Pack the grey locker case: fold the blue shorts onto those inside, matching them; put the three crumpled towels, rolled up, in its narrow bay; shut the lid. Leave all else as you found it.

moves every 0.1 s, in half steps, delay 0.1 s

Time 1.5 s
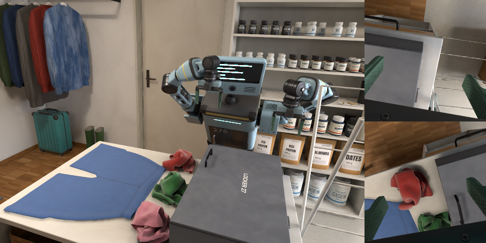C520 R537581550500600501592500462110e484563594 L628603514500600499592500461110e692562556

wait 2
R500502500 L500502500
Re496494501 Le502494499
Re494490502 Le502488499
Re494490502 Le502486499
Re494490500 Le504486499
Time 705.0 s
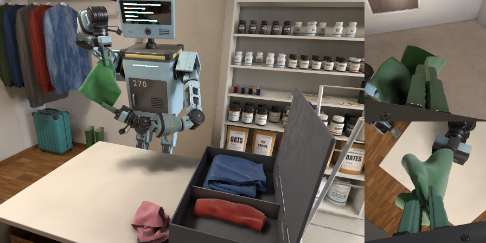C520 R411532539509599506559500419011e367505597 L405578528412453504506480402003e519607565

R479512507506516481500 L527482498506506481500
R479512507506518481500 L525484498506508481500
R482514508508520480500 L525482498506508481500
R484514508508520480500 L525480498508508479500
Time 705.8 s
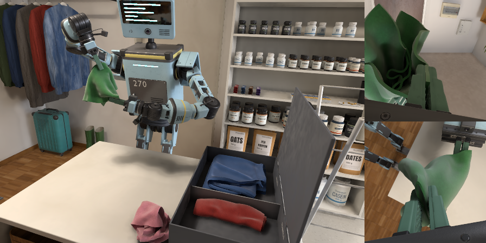C520 R403538542536593510534497406011e350514601 L415570527403480509493490401003e539584553

R489518506509526476500 L520474502509508476500
R491520505509526476500 L516472503508508474500
R492522502505524477500e456528527 L515470506503508472500
R494524502503520476500e457530529 L513472506498506467500
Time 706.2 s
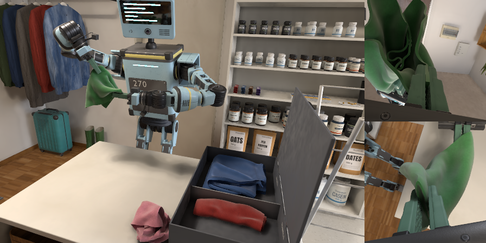C520 R401542543553584508516499401011e340521605 L419565527401498514486499401003e545564549

R497526503499518473500 L513468506494506464500
R494528502499518473500 L512468504493506465500
R494526502498518473500 L510462505493506465500
R496528501498518473500 L511462507492506463500
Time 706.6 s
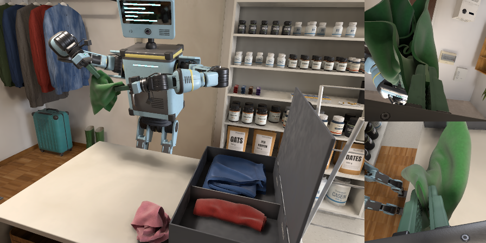C520 R400548543569572500502498400010e331529612 L422559528404523518482499402003e546541548

R499528503499518473500 L511464507492506463500
R499528503499518473500 L509466508494506464500e473424513
R500530500498518475500 L508466506495506466500e469430514
R499526498498518475500 L508468506493506466500e465434516
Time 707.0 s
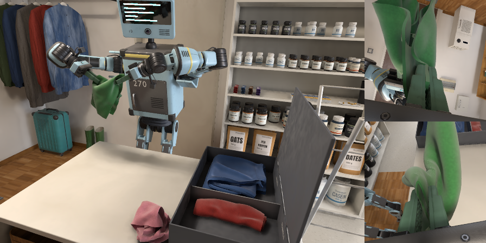C520 R399554544581557490489498401010e323539619 L425551529415549519478500402003e542521551

R501526497498516473500 L508470506491506467500
R504524499496512474500 L506472506492504469500
R506526498496510476500 L504478507492504469500
R507520496494508475500 L502478506493504471500
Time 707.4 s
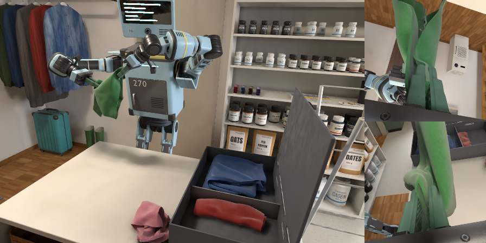C520 R400560543589541480478499402010e319548625 L427544530431570518475500403003e535507555

R509520495492508475500 L500478506493506471500
R511520494493508477500 L498480507493506473500
R513520496494508477500 L496480508491504473500
R515520495494506477500 L496482508492504475500
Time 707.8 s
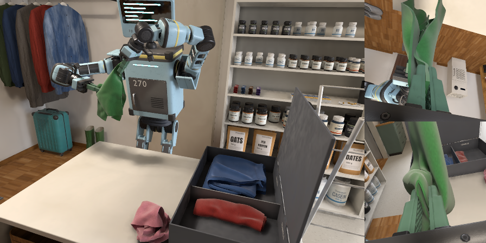C520 R402565542594523474473499404010e318558628 L427540531448584516471500404003e525498558

R515520495495506478500 L496482508492506475500
R513518494496506480500 L497484505494504477500
R507510496496506487500 L499488503496502487500
R501504497 L501496502
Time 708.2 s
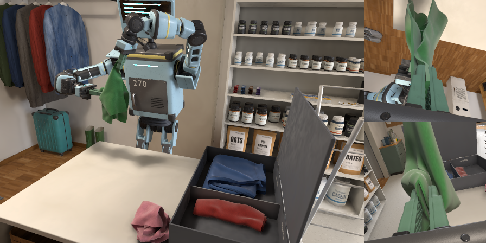C520 R405569541595506470470500405010e320569629 L426536532465593512469500405003e514492562

hold
hold
hold
hold
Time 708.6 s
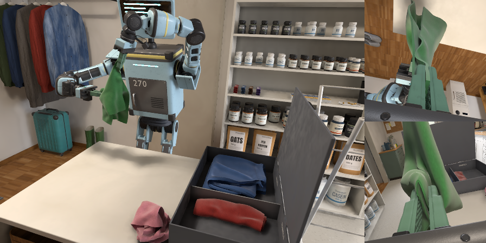C520 R405569541595503468468499405010e320571629 L426536533467594511469500405003e513492562

hold
hold
R500502500503500501520 L500496500499502498500
R502504499503500501535
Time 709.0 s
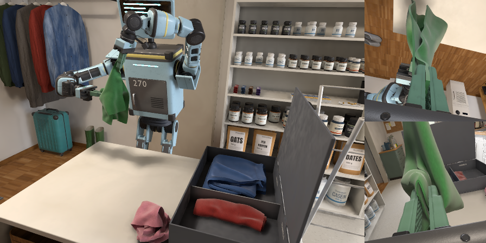C520 R405569541595503469469499405010e320571629 L426536533467594511469500405003e513492562

hold
hold
hold
hold
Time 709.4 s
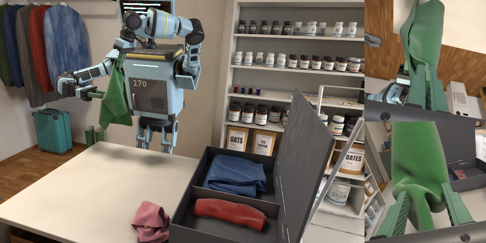C520 R405570541595504469469500405045e320570629 L426535533468594511468500405003e513492562

hold
R498500501
R489502504499500496500
R478506509498500492506 L500500500500502500500
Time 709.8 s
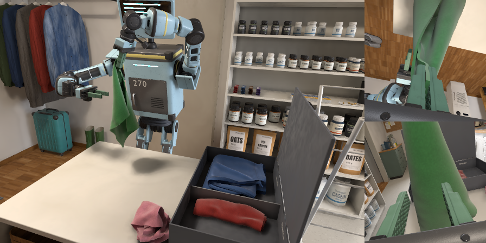C520 R405570541595504469469500405045e320570629 L426535533468594511468500405003e513492562

R474508511497500490500 L498498501499510496500
R475508513496500489503e494516521 L497498503494518494500
R474510511496500489500 L497498503491522490500
R475514513496500489503 L499496503491524490500
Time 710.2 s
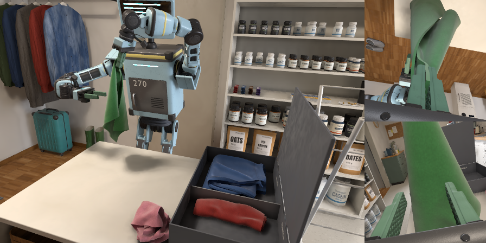C520 R400571543595497468468500405055e319574633 L426535533471595511462499408003e511492562

R474512511496500489500 L499494504491524490500
R476516510496500487504 L499498504491524490500
R478518509495500485500 L497498503491524490500
R478520509494500483504 L496498501491524490500
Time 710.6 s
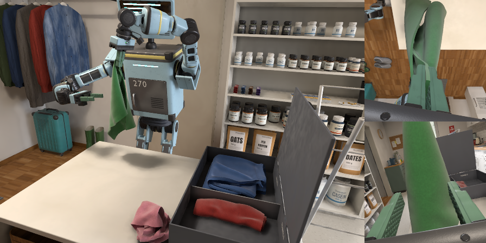C520 R394574545594487468468500405062e320579637 L426534534480598509446496416003e506492563

R478522509493500479500 L499496503491526490500
R478526509493500477505 L499496503491526490500
R480528509493500477500 L499498503490526489500
R480530509492502475504 L498498501490528489500
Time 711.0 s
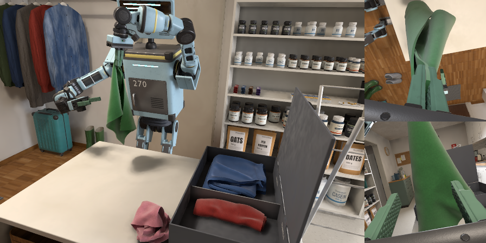C520 R389579547591472469468501405071e322587640 L425533534488599505430495428003e501491564

R482532508492502475500 L500496500488530489500e483492512
R484532508493500477503 L500498500488530489500
R487526506491500478500 L500498500488530489500
R491528505493500477500 L501500497490530489500
